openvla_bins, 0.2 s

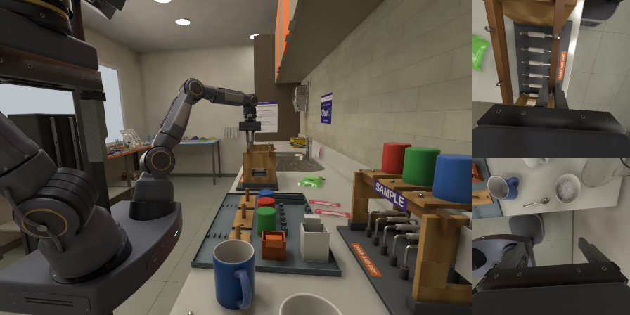R -182 4 220, 3 98 18, -13 18 -97, 110. L 74 -67 1168, 2 98 18, -99 0 13, 11. Base. Camera 341, -3 -98 -18

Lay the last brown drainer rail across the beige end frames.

128 128 128 128 128 128 255 128 128 128 128 128 128 0 128 128 128
